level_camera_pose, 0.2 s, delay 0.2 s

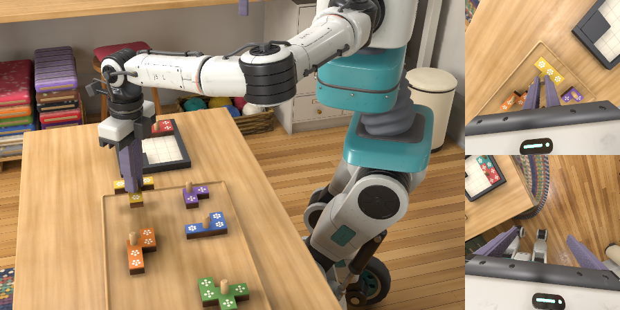R 50 477 1538, 0 100 0, 32 0 95, 128. L -205 689 999, -1 100 0, 44 0 90, 13. Base. Camera 767, 0 53 85, 100 0 0
R513619634500600500532500595128 L449672500499600500544500590013 B500500500

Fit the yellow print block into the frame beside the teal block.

L446666517500600500507500600000
